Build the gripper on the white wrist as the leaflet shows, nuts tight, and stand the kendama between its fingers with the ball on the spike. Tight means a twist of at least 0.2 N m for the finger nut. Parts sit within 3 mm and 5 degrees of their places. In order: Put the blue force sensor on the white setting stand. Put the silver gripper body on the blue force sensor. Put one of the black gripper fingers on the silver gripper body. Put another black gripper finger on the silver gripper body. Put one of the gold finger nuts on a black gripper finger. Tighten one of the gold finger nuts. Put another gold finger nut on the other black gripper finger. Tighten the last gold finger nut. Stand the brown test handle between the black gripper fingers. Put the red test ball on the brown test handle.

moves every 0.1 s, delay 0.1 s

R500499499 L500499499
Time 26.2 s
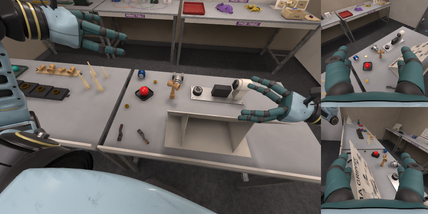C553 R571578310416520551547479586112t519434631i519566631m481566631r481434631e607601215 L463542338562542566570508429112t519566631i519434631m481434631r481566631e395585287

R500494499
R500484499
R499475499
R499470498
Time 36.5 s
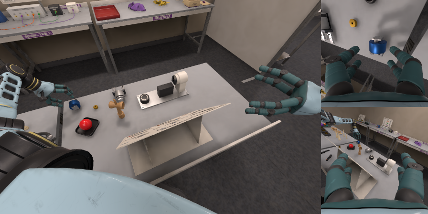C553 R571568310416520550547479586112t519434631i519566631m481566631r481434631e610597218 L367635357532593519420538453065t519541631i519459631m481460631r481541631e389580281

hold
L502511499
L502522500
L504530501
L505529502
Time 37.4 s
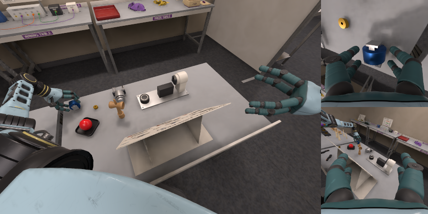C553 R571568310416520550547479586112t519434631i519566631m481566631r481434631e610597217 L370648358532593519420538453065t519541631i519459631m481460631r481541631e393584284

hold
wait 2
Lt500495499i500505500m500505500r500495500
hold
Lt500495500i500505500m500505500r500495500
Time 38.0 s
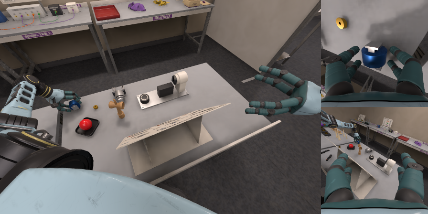C553 R571568310416520550547479586112t519434631i519566631m481566631r481434631e610597218 L370649359532593519420538453061t519538631i519461631m481461631r481539631e393584285

Lt500495500i500505500m500505500r500495500
Lt500495500i500505500m500505500r500495500
Lt500500501i500505500m500505500r500495500
Lt500501500i500499500m500505500r500495500
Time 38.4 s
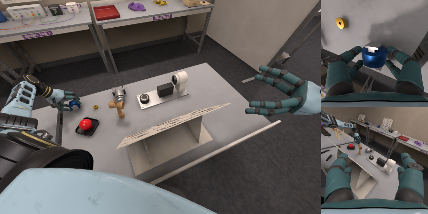C553 R571568310416520550547479586112t519434631i519566631m481566631r481434631e610597218 L370649359532593519420538453053t519534631i519465631m481467631r481533631e393584285

Lm500501500r500495500
Li500501500r500499500
Lt500493499i500511499m500510498r500491498
Lt500486497i500521496m500520495r500481495
Lt500482496i500527493m500526492r500474492
Lm500525493
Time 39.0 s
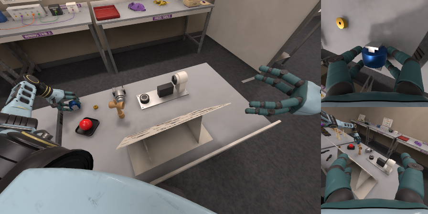C553 R571568310416520550547479586112t519434631i519566631m481566631r481434631e610597218 L370649359532593519420538453050t519533630i519467631m481470631r481529630e393584285

Lt500484497m500524493r500476493
hold
hold
L501493498
L501486498
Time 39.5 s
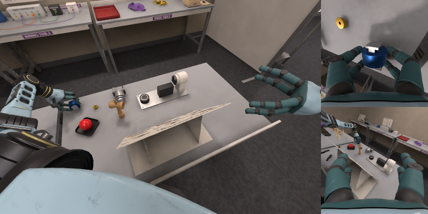C553 R571568310416520550547479586112t519434631i519566631m481566631r481434631e610597217 L370649358532593519420538453050t519533630i519467631m481471631r481529630e393584284

L501472499
L501462499
L501466498
hold
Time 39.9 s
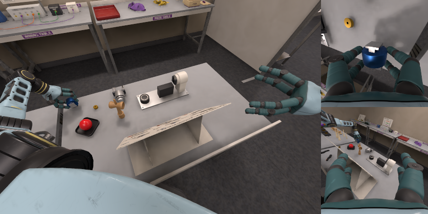C553 R571568310416520550547479586112t519434631i519566631m481566631r481434631e610597217 L370640359532593520420537452050t519533630i519467631m481471631r481529630e391582281

hold
hold
hold
hold
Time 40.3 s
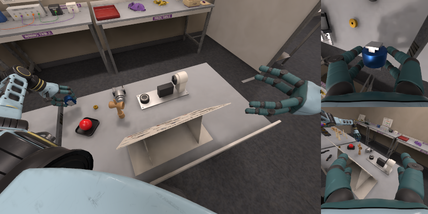C553 R571568310416520550547479586112t519434631i519566631m481566631r481434631e610597217 L370638358532593519420538453050t519533630i519467631m481471631r481529630e390582281

hold
hold
L501498498
hold
hold
L500498498
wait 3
L517495502501495501500e497505488
L535493507502490502500e496510478
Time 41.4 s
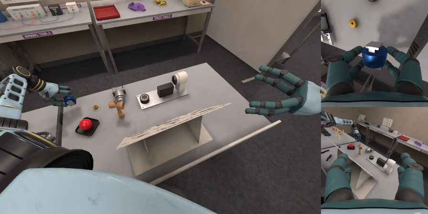C553 R571568310416520550547479586112t519434631i519566631m481566631r481434631e610597217 L370638358532593519420538452050t519533630i519467631m481471631r481529630e390582280

L554490511503484503500e498517472
L565487513504481503500
L573485514505478503500
L578485516506476502500
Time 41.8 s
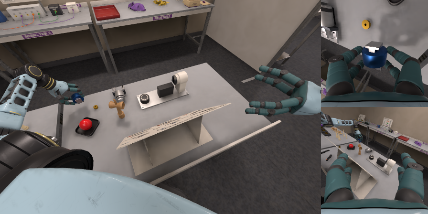C553 R571568310416520550547479586112t519434631i519566631m481566631r481434631e610597218 L386635363524593527428536441050t519533630i519467631m481471631r481529630e390587272

L581484517506476501500
L583484517506476499500
L583484517506476498500
L584485516506477497500
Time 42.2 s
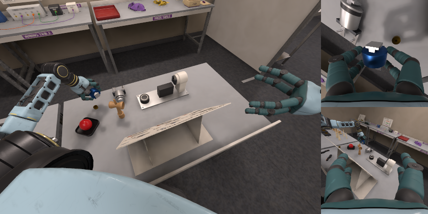C553 R571568310416520550547479586112t519434631i519566631m481566631r481434631e610597218 L411631368513592537445538425050t519533630i519467631m481471631r481529630e393591274

L584485516505477496500
L584485515504478496500e536517539
L584485515502478495500e547520543
L584485515501478495500
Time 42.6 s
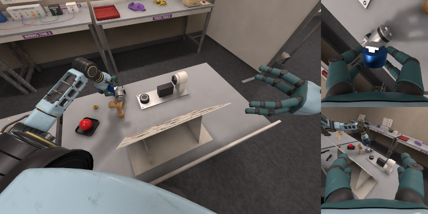C553 R571568310416520550547479586112t519434631i519566631m481566631r481434631e610597217 L437628374506590543467542416050t519533630i519467631m481471631r481529630e402596285

L584485514501478495500
L584485513500479495500
L584486512499479495500
L584487512498479495500
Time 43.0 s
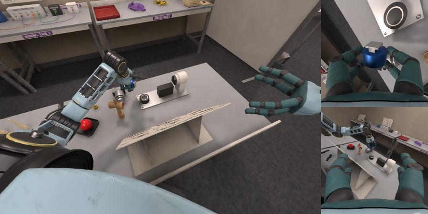C553 R571568310416520551547479586112t519434631i519566631m481566631r481434631e610597217 L463624379499590543491543410050t519533630i519467631m481471631r481529630e423600299

L584487511498478496500
L584487511498478497500
L581488510497479497500
L576489509497480498500
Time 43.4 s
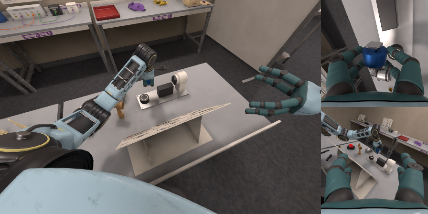C553 R571568310416520551547479586112t519434631i519566631m481566631r481434631e610597217 L489621383493592539515540409050t519533630i519467631m481471631r481529630e449596308

L569490508497482498500
L559491506498484499500
L540493503499489499500
hold
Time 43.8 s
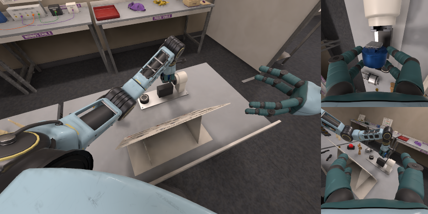C553 R570568310416520551547479586112t519434631i519566631m481566631r481434631e609597217 L511618386486593533534536413050t519533630i519467631m481471631r481529630e470582312

hold
hold
hold
hold
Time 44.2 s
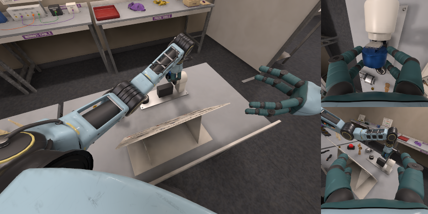C553 R570568310416520550547479586112t519434631i519566631m481566631r481434631e609597217 L514617386486593533537536414050t519533630i519467631m481471631r481529630e472581312

hold
hold
L497499499
hold
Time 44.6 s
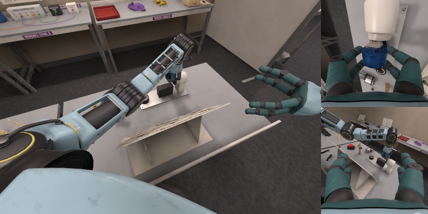C553 R570568310416520550547479586112t519434631i519566631m481566631r481434631e609597217 L514618386486593533537536414050t519533630i519467631m481471631r481529630e472581312

hold
L498499499
hold
hold
L499503500
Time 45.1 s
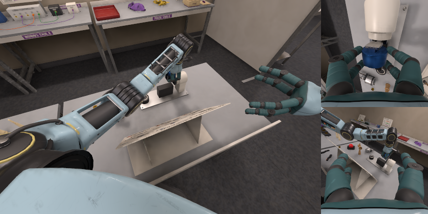C553 R570568310416520550547479586112t519434631i519566631m481566631r481434631e609597217 L514618386486593533537536414050t519533630i519467631m481471631r481529630e471581312

L500506501
L500506501
hold
hold
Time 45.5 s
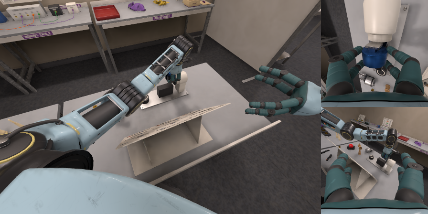C553 R570568310416520550547479586112t519434631i519566631m481566631r481434631e609597217 L514620387486593533537536414050t519533630i519467631m481471631r481529630e472581311

L499499499
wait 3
L499499499500501499500
L499500499
L499501499
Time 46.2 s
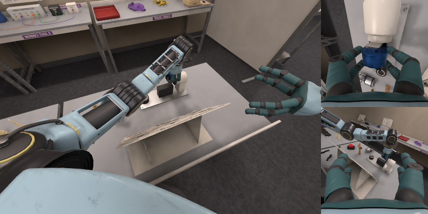C553 R570568310416520550547479586112t519434631i519566631m481566631r481434631e609597217 L514620387486593533536535414050t519533630i519467631m481471631r481529630e472581312

L498503499
L498504499
L498504499
hold
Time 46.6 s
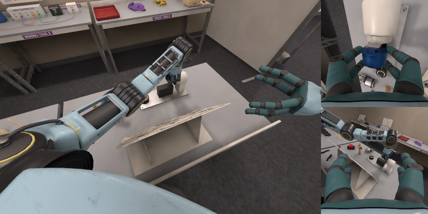C553 R570568310416520550547479586112t519434631i519566631m481566631r481434631e609597217 L514621387487594533536535414050t519533630i519467631m481471631r481529630e472581311

L499500498
hold
hold
hold
L499504499
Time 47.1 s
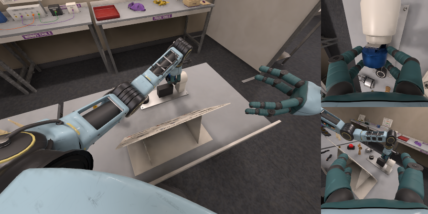C553 R570568310416520550547479586112t519434631i519566631m481566631r481434631e609597217 L514622387487594533536535414050t519533630i519467631m481471631r481529630e472582311

L498509499
L498514499
L498515498500499500500
L499513498
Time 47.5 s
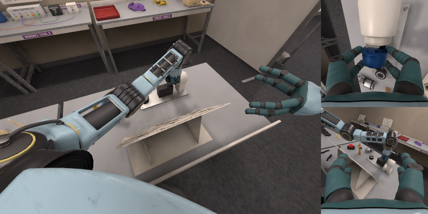C553 R570568310416520550547479586112t519434631i519566631m481566631r481434631e609597217 L514625387487594533536535414050t519533630i519467631m481471631r481529630e472582311

L499510498
L499505499500500500500
hold
hold
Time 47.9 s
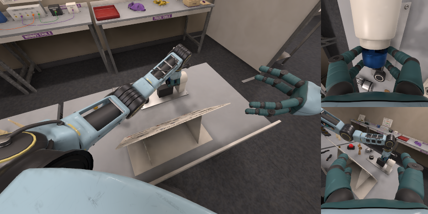C553 R570568310416520550547479586112t519434631i519566631m481566631r481434631e609597217 L514629387486594532537535414050t519533630i519467631m481471631r481529630e473583310

hold
L498500499t500488498i500519496m500518496r500482496
Lt500496499i500507499m500506499r500494499
Lt500501500i500499500m500499500r500501500
Lt500503500i500497500m500497500r500503500
Lt500505500i500495500m500495500r500505500
Lt500507500i500492500m500490500r500510500
Lt500504500i500495500
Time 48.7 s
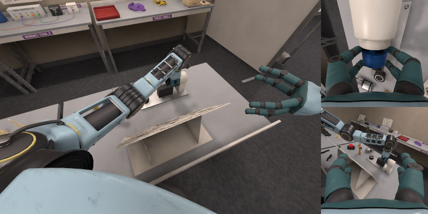C553 R570568310416520550547479586112t519434631i519566631m481566631r481434631e609597217 L514629387486594532537535414058t519538631i519463631m481467631r481533631e473583311

Lm500494500
Lm500498500r500502500
hold
hold
L500488495
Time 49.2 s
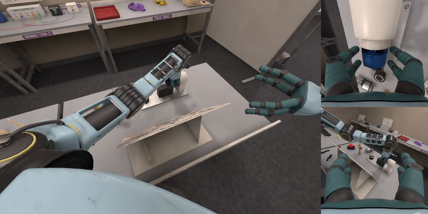C553 R570568310416520550547479586112t519434631i519566631m481566631r481434631e609597217 L514629387486594532537535414065t519541631i519459631m481460631r481540631e473583310

L501476492
L502462491
L499455493500501500500
L486462494498508499500
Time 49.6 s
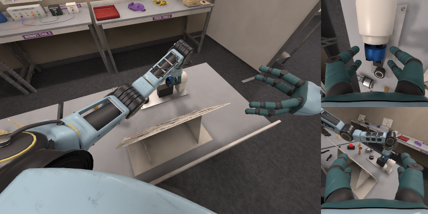C553 R570568310416520550547479586112t519434631i519566631m481566631r481434631e609597217 L515619385487594533537535414065t519541631i519459631m481460631r481540631e472582311

L470474495497516499500
L454489494497525498500
L442499494497532498500e438528500
L432507494498537499500
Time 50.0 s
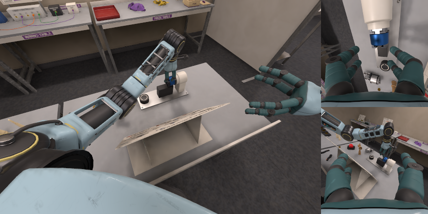C553 R570568310416520550547479586112t519434631i519566631m481566631r481434631e609597217 L504613384496595532517533407065t519541631i519459631m481460631r481540631e459589312

L426512493499540500500
L422516491501542501500
L419518490502542501500
L418518489503542502500
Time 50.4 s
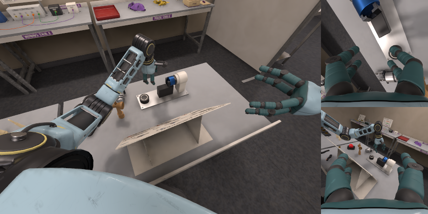C553 R571568310416520550547479586112t519434631i519566631m481566631r481434631e610597217 L481618382510594532475533409065t519541631i519459631m481460631r481540631e435596307

L418518487503541502500
L418518486503541501500
L419518485503541500500
L424520486503540499500
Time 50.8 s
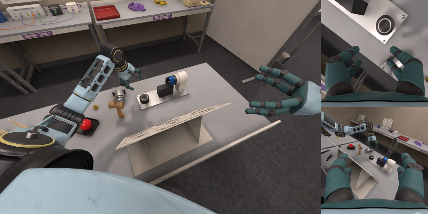C553 R571568310416520550547479586112t519434631i519566631m481566631r481434631e610597217 L456624378523593527437536431065t519541631i519459631m481460631r481540631e412596296

L431521487502538498500
L442524489501534497500
L453525490500530496500
L470519493500520497500
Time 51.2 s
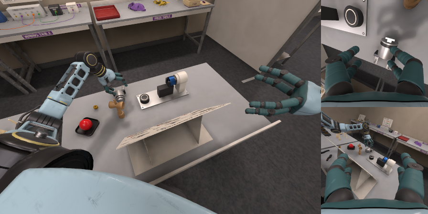C553 R571568310416520550547479586112t519434631i519566631m481566631r481434631e610597218 L436632374535592518417539461065t519541631i519459631m481460631r481540631e403593290

L484511496500511498500
hold
hold
hold
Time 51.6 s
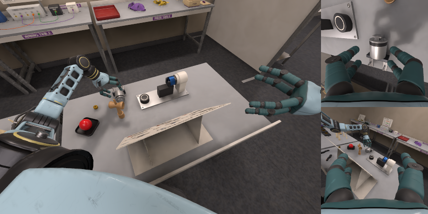C553 R571568310416520550547479586112t519434631i519566631m481566631r481434631e610597217 L432634373539591514414541469065t519541631i519459631m481460631r481540631e402592290

hold
L501511499
L502522499500500501500
L504530499
L505531500
